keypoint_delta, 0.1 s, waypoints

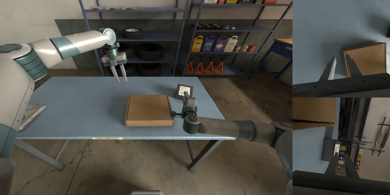R 260 470 537, 19 15 97, 5 -99 15, 25. L -161 389 598, 14 99 0, 99 -14 0, 40. Base. Head 0 42. Camera 582, 0 67 74, 100 0 0

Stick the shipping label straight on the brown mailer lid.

R501516505499500500499500500 L500500500 B500500500 E502501
